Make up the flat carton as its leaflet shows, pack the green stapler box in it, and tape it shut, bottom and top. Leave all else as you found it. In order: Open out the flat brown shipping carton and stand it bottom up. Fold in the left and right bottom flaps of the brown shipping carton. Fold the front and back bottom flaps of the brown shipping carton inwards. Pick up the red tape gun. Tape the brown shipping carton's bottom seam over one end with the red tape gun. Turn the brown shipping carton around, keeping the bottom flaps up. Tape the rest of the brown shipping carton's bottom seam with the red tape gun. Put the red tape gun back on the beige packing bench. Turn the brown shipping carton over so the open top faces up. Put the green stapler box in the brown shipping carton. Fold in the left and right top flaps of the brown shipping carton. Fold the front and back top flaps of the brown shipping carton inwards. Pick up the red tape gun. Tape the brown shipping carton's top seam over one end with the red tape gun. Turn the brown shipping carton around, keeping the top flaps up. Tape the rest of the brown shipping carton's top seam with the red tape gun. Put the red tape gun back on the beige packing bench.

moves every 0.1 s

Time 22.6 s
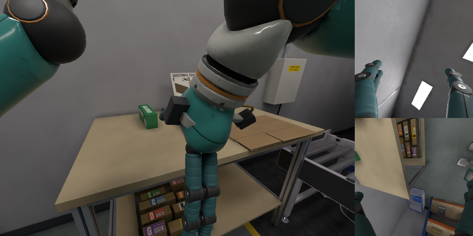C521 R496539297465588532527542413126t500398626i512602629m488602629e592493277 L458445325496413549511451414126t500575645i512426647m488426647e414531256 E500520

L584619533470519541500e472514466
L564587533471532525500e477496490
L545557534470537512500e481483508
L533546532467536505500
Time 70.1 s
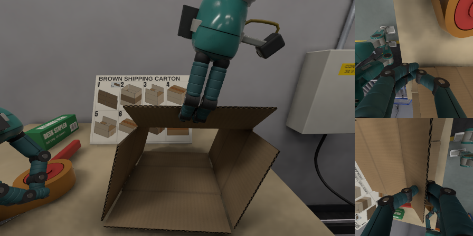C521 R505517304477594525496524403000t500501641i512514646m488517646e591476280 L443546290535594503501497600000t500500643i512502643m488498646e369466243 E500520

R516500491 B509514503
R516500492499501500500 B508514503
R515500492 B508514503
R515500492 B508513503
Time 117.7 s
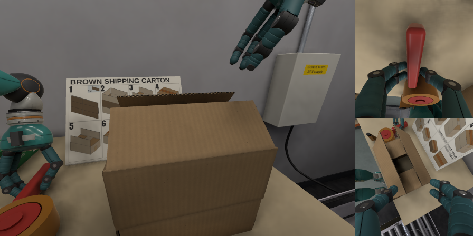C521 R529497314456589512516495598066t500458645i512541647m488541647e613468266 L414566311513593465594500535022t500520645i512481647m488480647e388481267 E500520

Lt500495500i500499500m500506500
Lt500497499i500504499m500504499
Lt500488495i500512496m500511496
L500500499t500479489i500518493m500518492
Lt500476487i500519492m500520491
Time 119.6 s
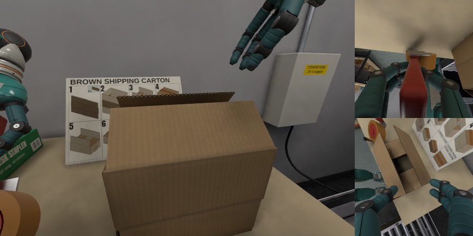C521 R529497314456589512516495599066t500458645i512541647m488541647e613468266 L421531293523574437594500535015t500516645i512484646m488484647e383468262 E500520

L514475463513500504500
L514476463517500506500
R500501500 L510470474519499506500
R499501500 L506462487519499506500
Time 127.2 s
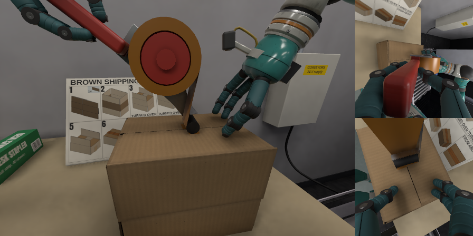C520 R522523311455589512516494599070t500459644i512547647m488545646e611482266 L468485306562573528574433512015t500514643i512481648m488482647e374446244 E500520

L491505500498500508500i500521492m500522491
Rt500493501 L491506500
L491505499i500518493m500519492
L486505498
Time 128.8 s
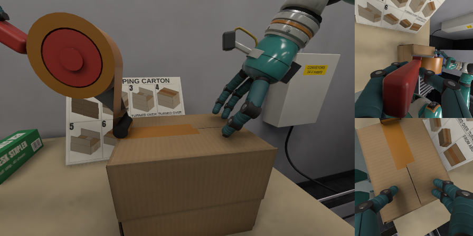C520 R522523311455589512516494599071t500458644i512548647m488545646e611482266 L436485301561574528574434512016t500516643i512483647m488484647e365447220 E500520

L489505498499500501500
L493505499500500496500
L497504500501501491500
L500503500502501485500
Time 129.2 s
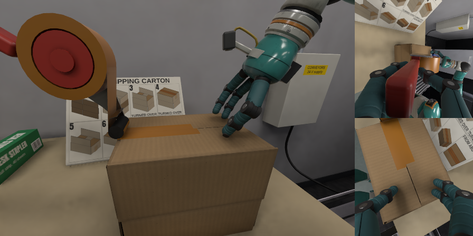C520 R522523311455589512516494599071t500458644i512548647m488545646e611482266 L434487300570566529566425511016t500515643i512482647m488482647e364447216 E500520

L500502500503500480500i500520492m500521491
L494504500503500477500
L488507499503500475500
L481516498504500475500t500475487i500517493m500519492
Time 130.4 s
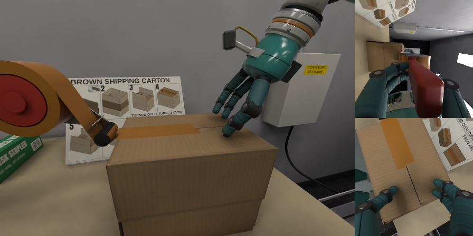C520 R522523311455589512515494599072t500458644i512548647m488545646e611482266 L414517297594490533490401498016t500517645i512484645m488483645e362467228 E500520

L511506502
L511500503
L509500502
L509499502
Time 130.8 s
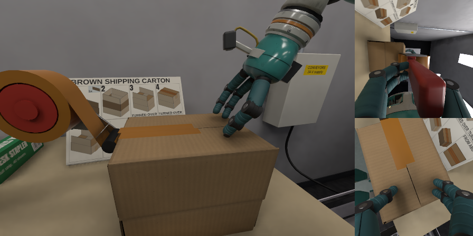C520 R522523311456589512515494599072t500458644i512548647m488546646e612482266 L416519297594491534491400498016t500517645i512484645m488483645e363468228 E500520

hold
hold
hold
L507494502
L508490502
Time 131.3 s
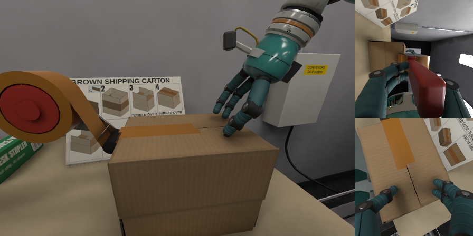C520 R522523311456589512515494599072t500458644i512548647m488547646e612482266 L416518298594491534492400498016t500516645i512483645m488483645e363468228 E500520

hold
L507497501
L506504501
L506510501
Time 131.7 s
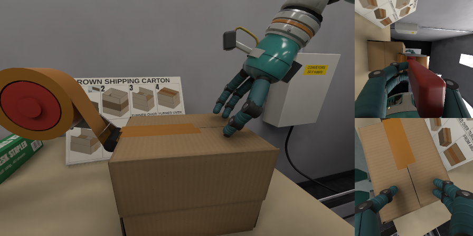C520 R522523311456589512515494599073t500458644i512548647m488547646e612482266 L417517298594492534492400498016t500516645i512483645m488482645e362467228 E500520

L506513501
L506512501
L506512501
L506512501
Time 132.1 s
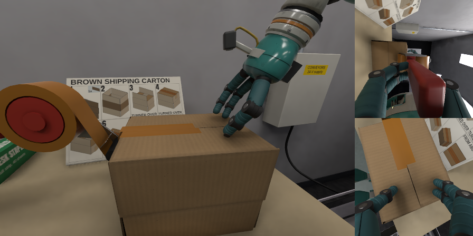C520 R522523311456589512515494599073t500458644i512548647m488547646e612482266 L417523298594491534492400498016t500516645i512483645m488482645e363471230 E500520

L507510501
L506507501
L501501500500501498500
L496494500500501501500
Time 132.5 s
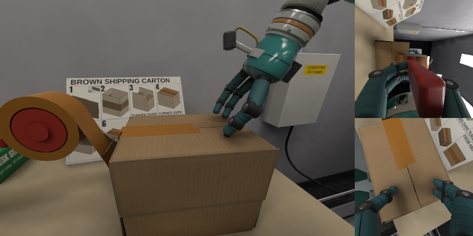C520 R522523311455589512515494599073t500458644i512548647m488547646e611482266 L417527298594492534492400499016t500516645i512483645m488482645e363474231 E500520

L487484498499501504500
L478475497498501508500
L479462497498501511500
L486451499498500513500
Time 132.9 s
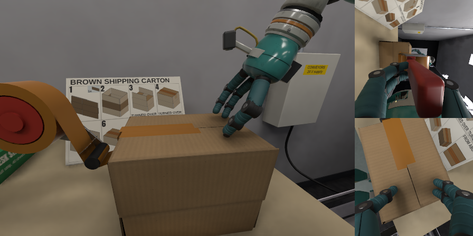C520 R522523311455589512515494599073t500458644i512548647m488547646e611482266 L410516296594505533505400501016t500516645i512483645m488482645e362463223 E500520

L493445500498500514500
L496445500498500515500
L500445501498500515500
L503446502497500514500
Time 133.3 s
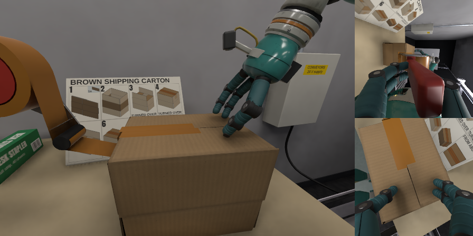C520 R522523311455589512515494599073t500458644i512548647m488547646e611482266 L408494296590528532529404504016t500516645i512483645m488482645e362449209 E500520

L507446503497500513500
L508450503498499512500
L506468502499499507500
L502488501
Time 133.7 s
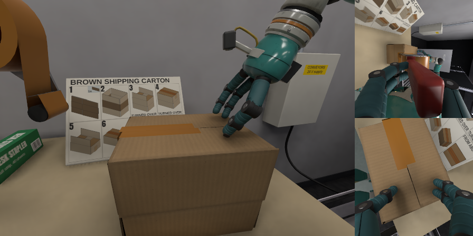C520 R522523311455589512515494599073t500457644i512548647m488547646e611482266 L411475296583546532546412507016t500516645i512483645m488482645e364445204 E500520

hold
hold
hold
L500500501500500499500
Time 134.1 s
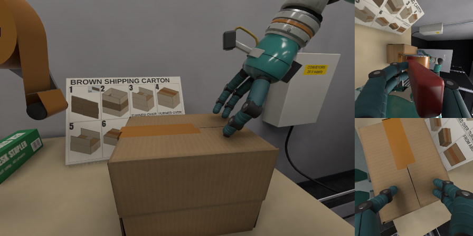C520 R522523311455589512515494599073t500457644i512548647m488547646e611482266 L411474296583546531546412508016t500516645i512483645m488482645e364445204 E500520

L500501502
hold
hold
hold
R498498499t500488502i500505500m500506501
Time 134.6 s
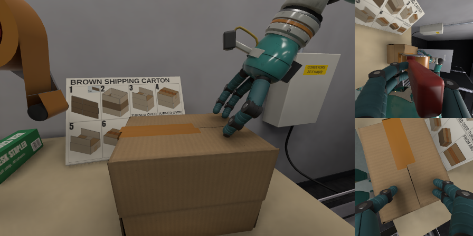C520 R522523311456589512515495599073t500457644i512548647m488547646e611482266 L411475297583546531546412508016t500516645i512483645m488482645e364445204 E500520

R495487499501499497500t500468498i500525497m500527498
R483481500501495491500t500451487i500544489m500545489
R470483499499491485500t500455482i500547483m500547483
R457490498498489483500t500469482i500531485m500530485 Lt500474485i500517495m500519494
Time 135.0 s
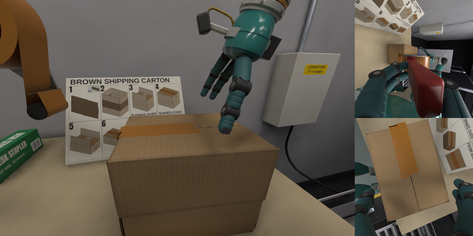C521 R513517311469595507505494600126t500408634i512592636m488592636e601476274 L411474297583546532546412507016t500516645i512483645m488482645e364445204 E500520

R450495498498490483500t500485489i500517489m500516489
R448500498498491484500
R449504498498491485500
R451511498498491486500
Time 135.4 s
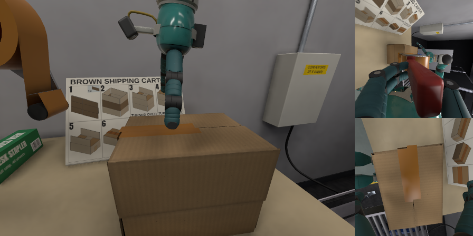C521 R492517309491600501489498599126t500399626i512602629m488600630e572470285 L411475297583546531546412508016t500516645i512483646m488482646e364445204 E500520

R455515498499492488500
R472511498500495492500
R490504499
hold
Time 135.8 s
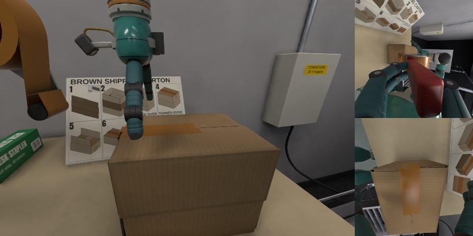C521 R482521309501600500483500599126t500398626i512602629m488600630e553468286 L411475297583546531546412508016t500516645i512483646m488482646e364445204 E500520

hold
L500500500
hold
R499501500
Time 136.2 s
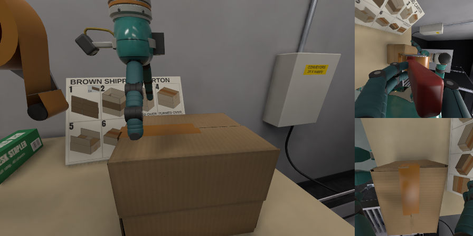C521 R482521309500600501483499599126t500398626i512602629m488600630e553469286 L411475297583546531546412508016t500516645i512483646m488482646e364445204 E500520

R499502500
hold
R500501500
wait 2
R500508496499501500500
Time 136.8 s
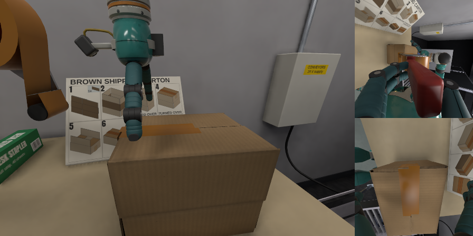C521 R482521309500600501483499599126t500398626i512602629m488600630e553469286 L411475297583546531546412508016t500516645i512483646m488482646e364445204 E500520

R499515493499503500500
R499518494500503500500
R500516497
R500514498
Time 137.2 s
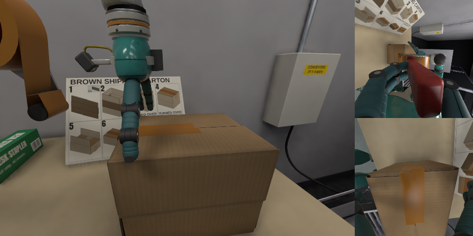C521 R481528307500600500487500599126t500398626i512602629m488600630e553472286 L411475297583546531546412508016t500516645i512483646m488482646e364445204 E500520

R500513499
R501513500
R501512500
R500508500
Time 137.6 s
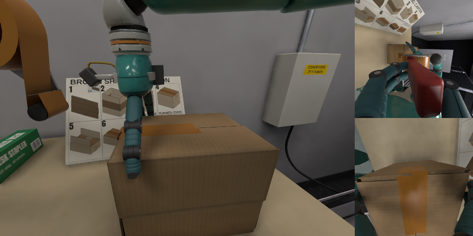C521 R482533306500600500487500599126t500398626i512602629m488600630e553475286 L411475297583546531546412508016t500516645i512483646m488482646e364445204 E500520

hold
Rm500502499
Rm500502498
Rm500502499
Rm500500499
Rm500500501
R501500499m500499500
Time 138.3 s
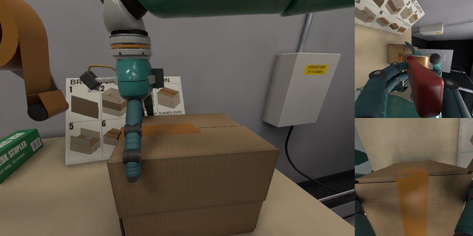C521 R481534306500600500487500599126t500398626i512603628m488603628e553476286 L411475297583546531546412508016t500516645i512483646m488482646e364445204 E500520

hold
Ri500499500
R500500500
hold
R500500500t500503503i500499501m500498502
Rt500505504i500499501m500497503
Rm500496503
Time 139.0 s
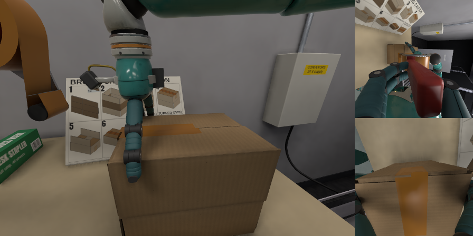C521 R482534306500600500486500599126t500399627i512600630m488600630e554476286 L411475297583546531546412508016t500516645i512483646m488482646e364445204 E500520

Ri500497502
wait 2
R500500503500505500500i500499501 Lm500519495
R500500510500514500500
R500500515500521500500
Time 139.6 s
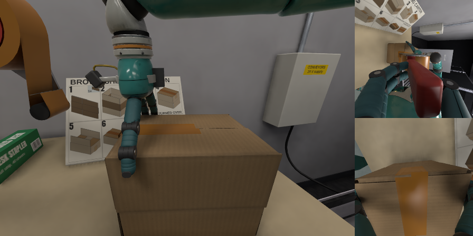C521 R482534309500600500500500600126t500399627i512600630m488599631e553475286 L411475297583546531546412508016t500516645i512483646m488482647e364445204 E500520

R501500518500525501500
R504500519501528501500
R507500520501530500500
R509500521501531500500
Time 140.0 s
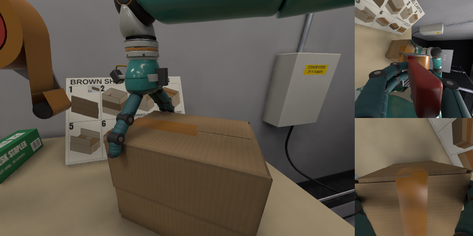C521 R483534318500600500541500591126t500399627i512600630m488599631e551475286 L411475297583546531546412508016t500516645i512483646m488482647e364445204 E500520

R512500521501533500500
R515500520501535500500
R519500519501536500500
R522500516501537500500
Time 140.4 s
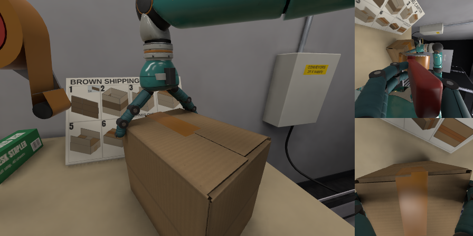C521 R490534326500600499581500559126t500399627i512600630m488599631e553475286 L411475297583546531546412508016t500516645i512483646m488482647e364445204 E500520

R525500513501538500500
R526500510501539500500i500497502m500495503
R528500507501540500500
R529500502501540500500
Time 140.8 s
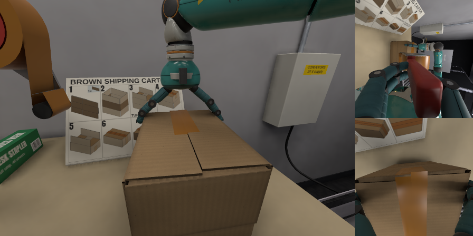C521 R502534330500600500600500504126t500399626i512599631m488597632e561475286 L411475297583546531546412508016t500516645i512483646m488482647e364445204 E500520

R528501498501539500500i500499501m500498502
R527501494501539500500
R526501490501538501500
R524501487500537501500
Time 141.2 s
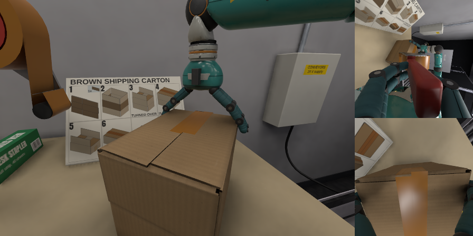C521 R513534327500600501586500450126t500400627i512600630m488600630e573476285 L411475297583546531546412508016t500516645i512483646m488482647e364445204 E500520

R521501485500536501500m500495504
R517501483500535501500
R514501482501533500500
R511501482501531500500
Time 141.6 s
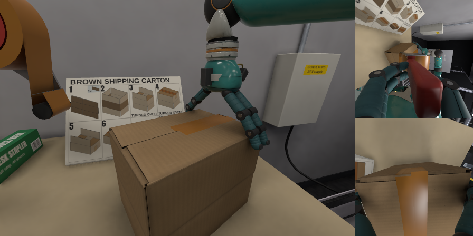C521 R520533320501600500552500414126t500400627i512600630m488600630e584477282 L411475297583546531546412508016t500516645i512483646m488482647e364445204 E500520

R509501482501529501500
R507501482501526501500
R504502483501524501500
R502502487500518501500
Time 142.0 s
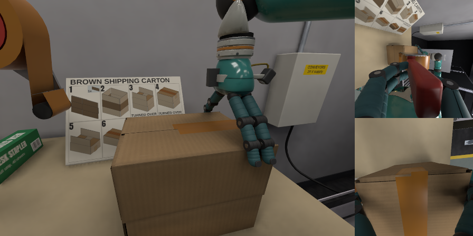C521 R523533313500600500517500401126t500400627i512600630m488600630e590478280 L411475297583546531546412508016t500516645i512483646m488482647e364445204 E500520

R501501494500509500500m500493505
hold
hold
L520489503500501500500
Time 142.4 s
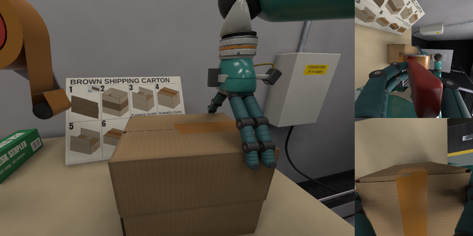C521 R524533312500600499513499401126t500400627i512600630m488599631e591478279 L411475297583546531546412508016t500516645i512482646m488482647e364445204 E500520

L540481507500501502500
L551479508500502503500
L551484508500501502500
L552490508500501501500
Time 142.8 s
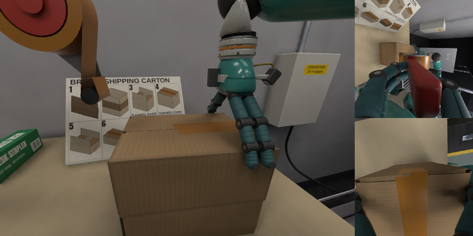C521 R524533312500600499513499401126t500400627i512600630m488599631e591478279 L433468300581551529551414508016t500516645i512482646m488482647e364446211 E500520

R499501501 L553495507501501501500t500474484i500517495m500520493e504501528
L553499507e506499530
L553503507
L550510506500500497500
